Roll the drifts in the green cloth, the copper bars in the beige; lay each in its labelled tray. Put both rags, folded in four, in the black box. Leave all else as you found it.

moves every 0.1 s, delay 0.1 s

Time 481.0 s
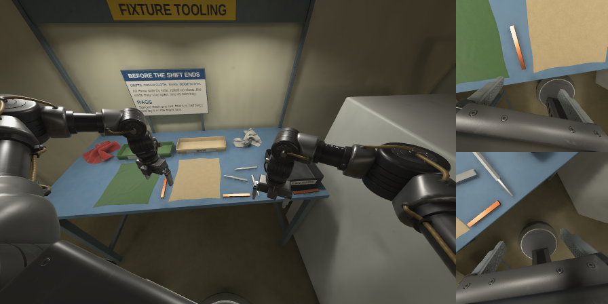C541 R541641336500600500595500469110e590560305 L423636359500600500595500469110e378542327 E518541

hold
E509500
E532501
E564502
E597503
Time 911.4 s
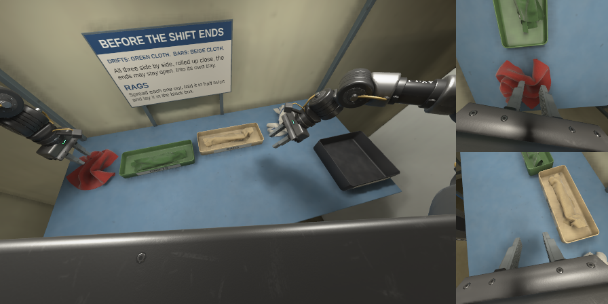C557 R544624344443582496486495599043e631546310 L352633328501600500486500401030e347541272 E497557

L478507496500518501500
L479507497500518500500
L479507497500519500500
L478507496500519500500
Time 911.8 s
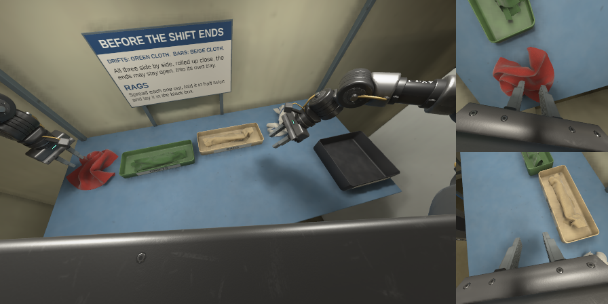C557 R544624344443582496486495599043e631546310 L343636326500600500460500408030e346542271 E497557

L478507496501519500500e498507496
L479507496501518500500e498509496
L479507496500518501500
L482510497500519501500
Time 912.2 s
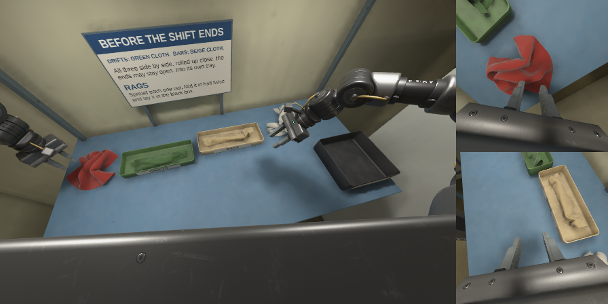C557 R544624344443582496486495599043e631546310 L334639325500600500437500423030e346545270 E497557

L486513499500519500500
L487516498500519500500e501511504
L487516498500519500500e501514504
L486516498500518500500e501513503
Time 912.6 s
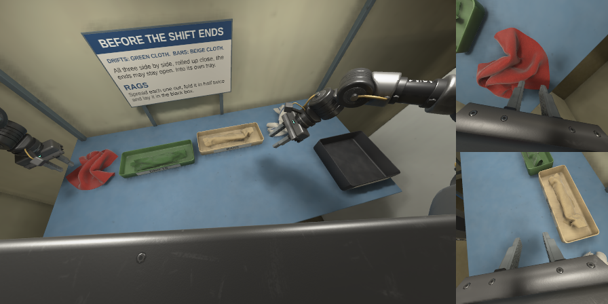C557 R544624344443582496486495599043e630546310 L328645324500600500418500443030e347549272 E497557

Re501500499 L487515499501518500500e502510506
L487514498501519501500
R500499501500500501500 L487515498500519501500
L487517497500519500500
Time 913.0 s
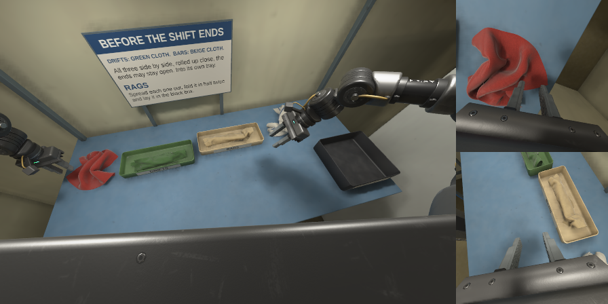C557 R544624344443582496486495599043e631546310 L322652323500600500405500468030e348553275 E497557

L488514499500518500500
L492509499500511500500
hold
hold
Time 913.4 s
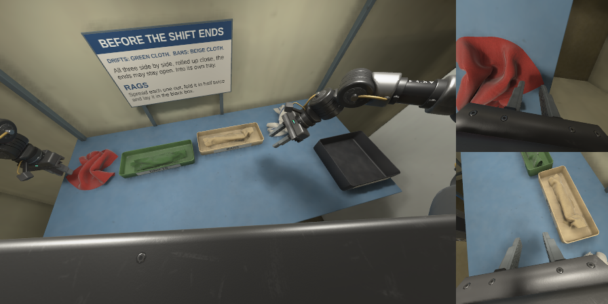C557 R544624344443582496486495599043e631546310 L319656323500600500401500485030e350555278 E497557

hold
L499504499
L498509498
L498512498
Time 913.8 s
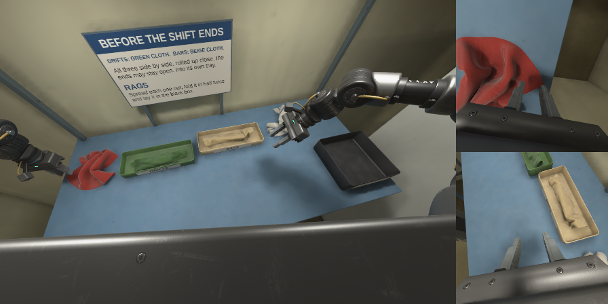C557 R544624344443582496486495599043e631546310 L318657322500600500401500484030e350556278 E497557

L499511498500500501500
L499511498
L499511497
L499511498
